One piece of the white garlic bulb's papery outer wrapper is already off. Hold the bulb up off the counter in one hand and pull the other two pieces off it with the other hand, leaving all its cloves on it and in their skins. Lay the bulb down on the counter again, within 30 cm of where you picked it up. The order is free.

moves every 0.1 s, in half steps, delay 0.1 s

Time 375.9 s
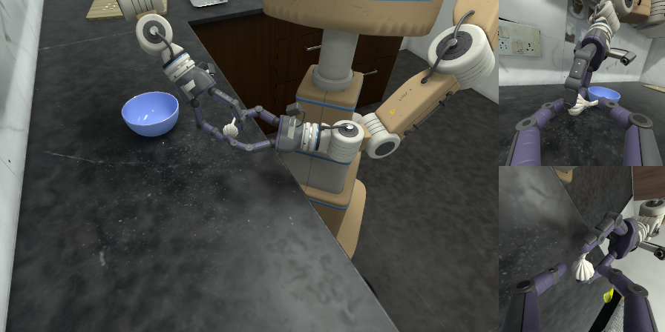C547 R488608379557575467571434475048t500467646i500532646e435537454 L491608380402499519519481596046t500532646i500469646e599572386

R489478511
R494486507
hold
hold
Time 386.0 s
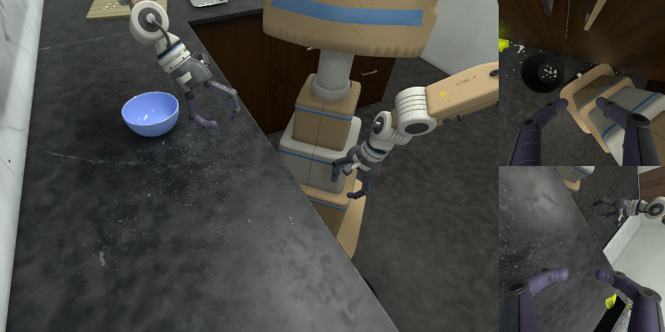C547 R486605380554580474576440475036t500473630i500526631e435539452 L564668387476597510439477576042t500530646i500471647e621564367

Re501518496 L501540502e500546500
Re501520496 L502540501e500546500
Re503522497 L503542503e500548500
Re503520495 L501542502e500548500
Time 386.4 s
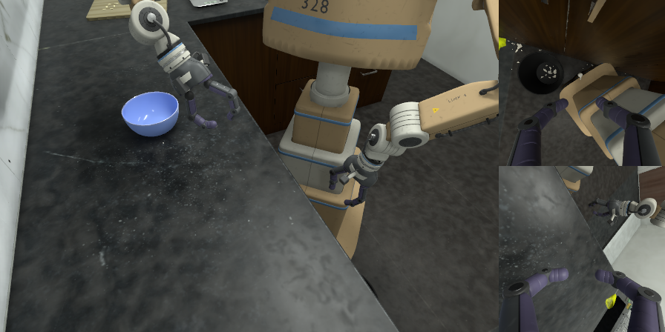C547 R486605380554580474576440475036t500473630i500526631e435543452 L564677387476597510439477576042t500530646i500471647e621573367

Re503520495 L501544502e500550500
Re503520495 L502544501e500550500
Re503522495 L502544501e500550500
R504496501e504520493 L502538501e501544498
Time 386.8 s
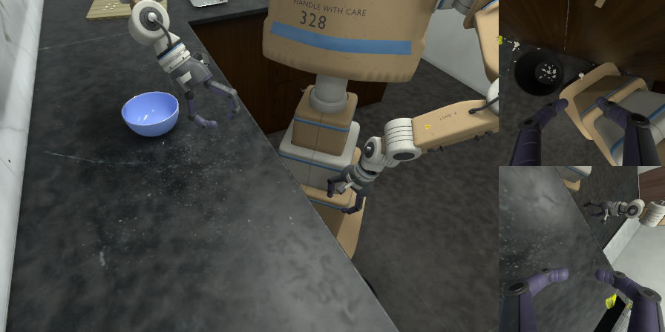C547 R486605380554580474576440475036t500473630i500526631e435547452 L564687387476597510439477576042t500530646i500471647e622583367

Re506520493 L502540501e499546498
Re506520493 L500540500e499548498
Re506524493 L501542502e501550498
Re506522493 L501542502e501550498
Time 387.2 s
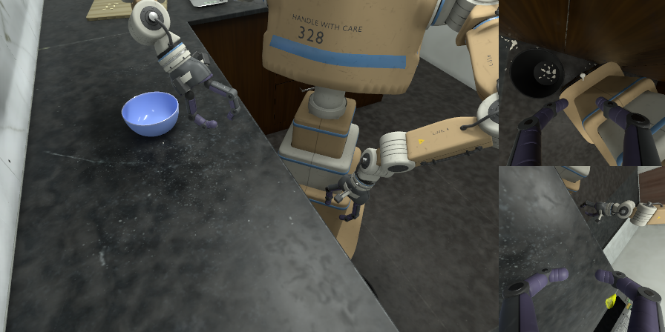C547 R486605380554580474576440475036t500473630i500526631e435552452 L564696387476597510439477576042t500530646i500471647e622593366

Re506520493 L502542501e501548498
Re508520492 L502542501e501548498
Re508520492 L502538501e501546498
Re508518492 L502536501e501544498
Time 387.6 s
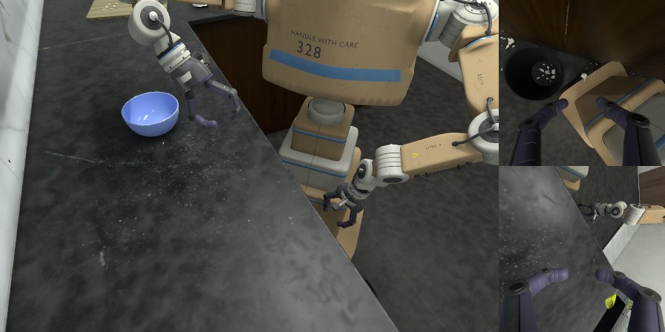C547 R486605380554580474576440475036t500473630i500526631e436556452 L564706387476597510439477576042t500530646i500471647e622603366

Re508518492 L502538501e501546498
Re510518492 L499536502e499544496
R501498502e510520492 L499534502e500544494
Re511518490 L500528500e502542494
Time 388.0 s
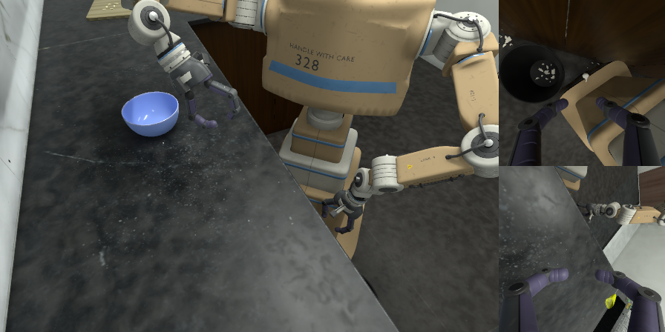C547 R486605380554580474576440475036t500473630i500526631e437560451 L564714387476597510439477576042t500530646i500471647e623613365

Re511516490 L502528501e501538496
R503498503e510510492 L502524501e501532498
Re508508494 L501520502e500528500
Re508508492 L501518502e500526500
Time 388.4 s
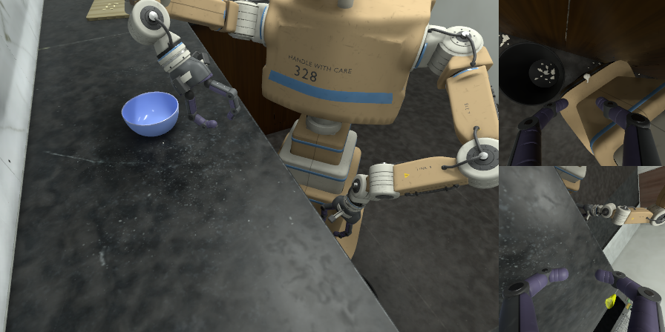C547 R486604380554580474576440475036t500473630i500526631e439563450 L564719387476597510439477576042t500530646i500471647e623620364

R502500501e508508492 L502516501e500522500
Re508506494 L502514501e500520500
L500510500e500516500
R503500503 Le500512500
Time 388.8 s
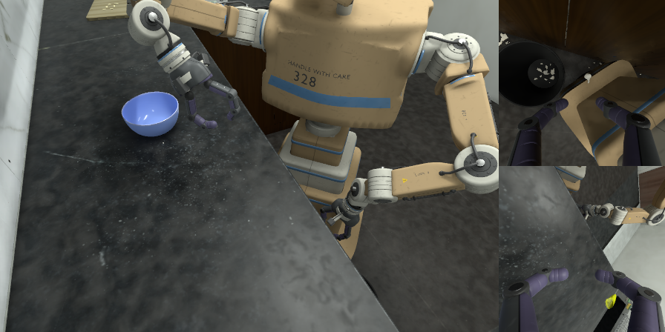C547 R486605380554580474576440475036t500473630i500526631e440565450 L564723387476597510439477576042t500530646i500471647e624625364

L502502501
L501500502
hold
hold
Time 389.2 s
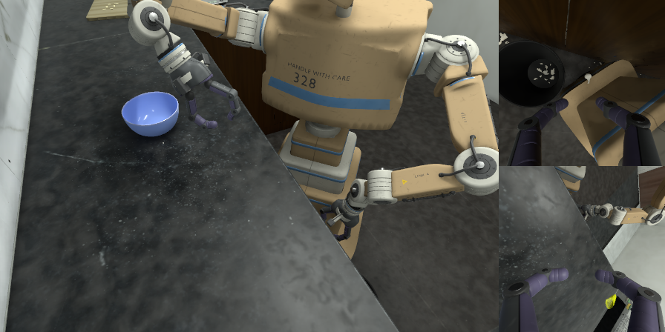C547 R486605380554580474576440475036t500473630i500526631e440565450 L564724387476597510439477576042t500530646i500471647e624627364

hold
R501496502
L502504501
Re508504494 L502512501e501520502
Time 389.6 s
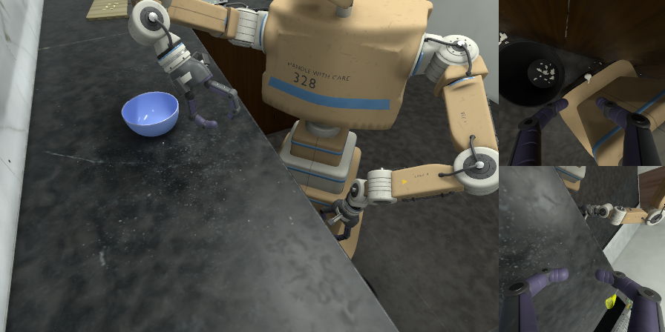C547 R486605380554580474576440475036t500473630i500526631e440565450 L564724387476597510439477576042t500530646i500471647e624627364

Re510508492 L501518502e504532501
Re513510491 L501524502e502536499
Re515510492 L500528500e501538498
R503496503e517510490 L502532501e502544499
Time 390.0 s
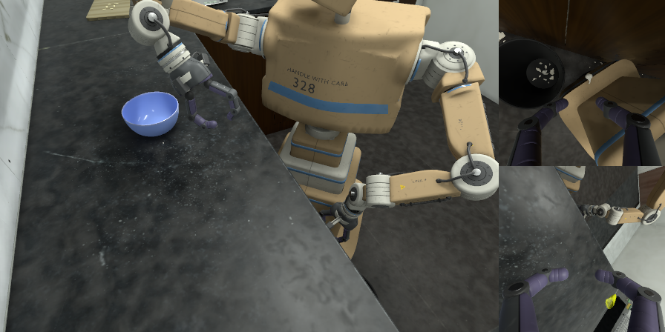C547 R486605380554580474576440475036t500473630i500526631e442567449 L564729387476597510439477576042t500530646i500471647e625632364

Re521510491 L501536502e502548499
Re522508494 L501538502e501550498
Re526506497 L501542502e501552498
Re528504497 L500540500e501550498
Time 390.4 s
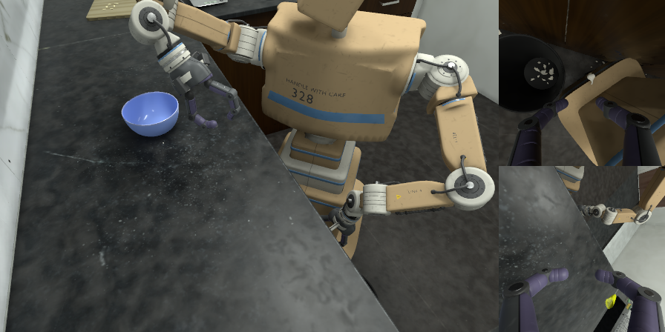C547 R486605380554580474576440475036t500473630i500526631e445569449 L564737387476597510439477576042t500530646i500471647e626642364

R503498503e530506498 L500538500e501550498
Re532506496 L500536500e501550496
Re535506495 L502534501e501546496
R503500503e531504494 L500528500e501540498
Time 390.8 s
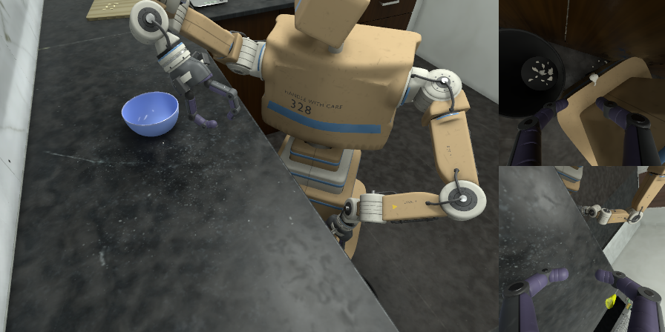C547 R486604380554580474576440475036t500473630i500526631e450570449 L564746387476597510439477576042t500530646i500471647e626652363

Re526504495 L500524500e500534500
Re522504494 L500518500e500528500
R502500501 L500510500e502520501
Le501512502
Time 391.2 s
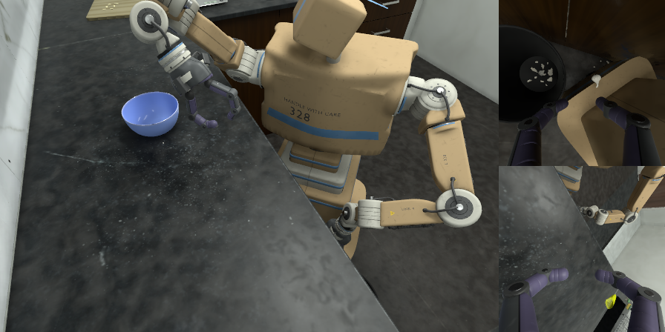C547 R486605380554580474576440475036t500473630i500526631e456571449 L564751387476597510439477576042t500530646i500471647e627660363

hold
hold
hold
hold
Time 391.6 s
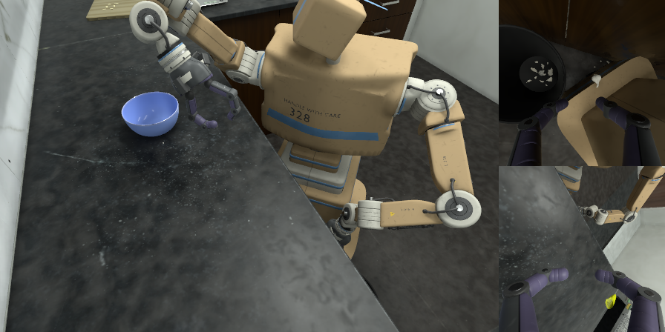C547 R486605380554580474576440475036t500473630i500526631e457571449 L564751387476597510439477576042t500530646i500471647e627661363

hold
L494512509498498499500t500498499i500503499
L485526519497494497500t500494498i500508498
L476540529497492497500t500498499i500503499
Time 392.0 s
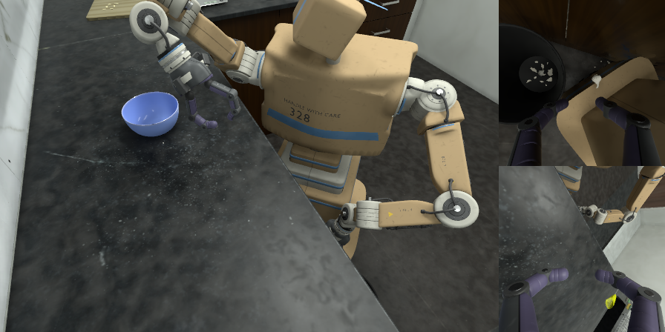C547 R486605380554580474576440475036t500473630i500526631e457571449 L563753388476597509438478576039t500528646i500473646e627662363

L471548532497490497500t500501501i500499501
L468554535495488497500
L465556536495488497500
L467552537495490497500i500499500
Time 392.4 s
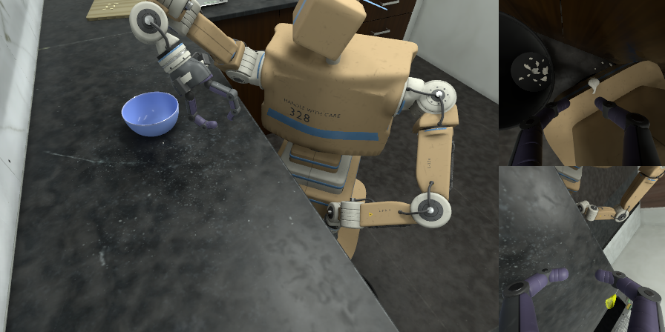C547 R486605380554580474576440475036t500473630i500526631e457571449 L556764395479598505432482571038t500528646i500474647e618670369

L470550533497490497500i500499500
L474544528496490499500
L479540523496492499500
L483538516496494499500
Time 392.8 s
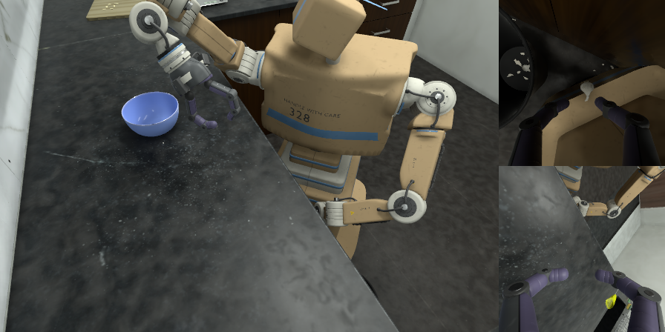C547 R486605380554580474576440475036t500473630i500526631e457571449 L550775401481598501427485566039t500528646i500473647e608677377

L487536509498498499500
L492532506
L493526502
L496520501
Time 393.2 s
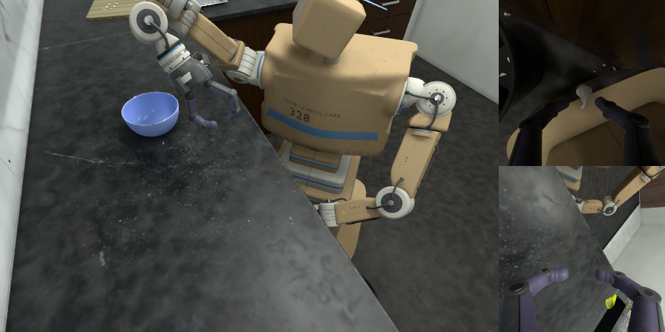C547 R486605380554580474576440475036t500473630i500526631e457571449 L548783403482598500426486565039t500528646i500473647e603681384

L498514499
L500506500
hold
L502498501
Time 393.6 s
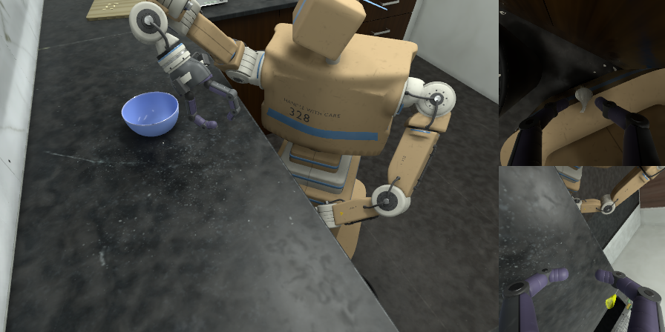C547 R486605380554580474576440475036t500473630i500526631e457571449 L547786403482598500426486565039t500528646i500473647e601682386

hold
L499500502
L497510505497506497500
L494520509493510496500
L494526509493508496500
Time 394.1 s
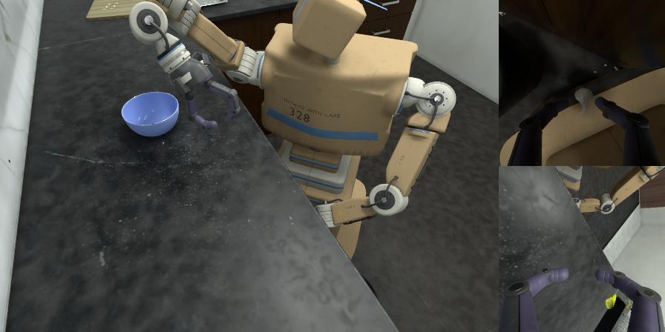C547 R486605380554580474576440475036t500473630i500526631e457571449 L546788403483599499427488568039t500528646i500473647e600682387

R503498503 L495524505495504497500
L496520501
L496516499498502499500
L498510499
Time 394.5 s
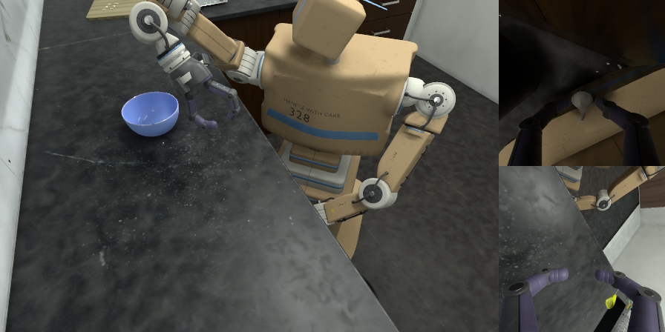C547 R486605380554580474576440475036t500473630i500526631e457571449 L545793404485599497429492570039t500528646i500473647e594684394

L499506502
hold
Lt500495500i500505500
hold
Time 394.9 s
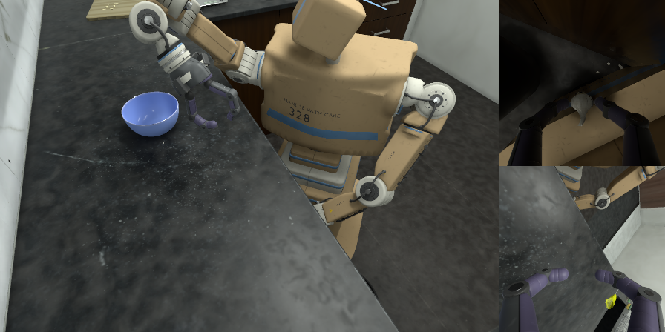C547 R486605380554580474576440475036t500473630i500526631e457571449 L545795404485599496430492571039t500528646i500473647e593684396

Lt500495500i500505500
Lt500499500i500501500
Lt500496498i500506498
Lt500493498i500510497
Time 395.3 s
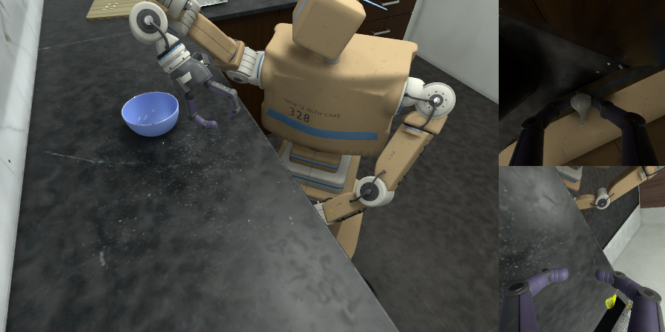C547 R486605380554580474576440475036t500473630i500526631e457571449 L545795404485599496430492571032t500524646i500476647e593684396

Lt500493498i500510497
Li500510497
hold
hold
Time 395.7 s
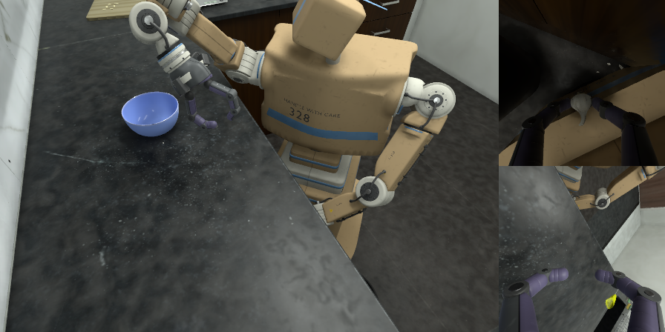C547 R486605380554580474576440475036t500473630i500526631e457571449 L545795404485599496430492571029t500523646i500477646e593684396

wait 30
Lt500493498
hold
hold
Lt500494498
hold
hold
hold
hold
hold
hold
hold
hold
L504480501
L508462502
